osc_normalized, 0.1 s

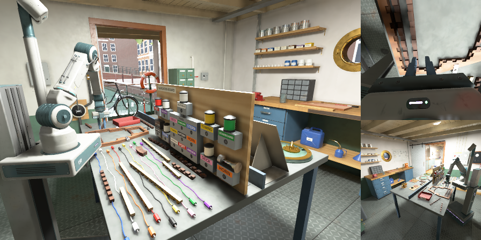R 102 450 967, 0 0 -100, 88 48 0, 22. Base. Camera 590 -873 1348, 6 97 -25, 100 -7 -2

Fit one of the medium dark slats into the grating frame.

[0.165, -0.058, 0.001, 0.004, -0.002, 0.009, 0.60, 0.000, 0.000, 0.000]
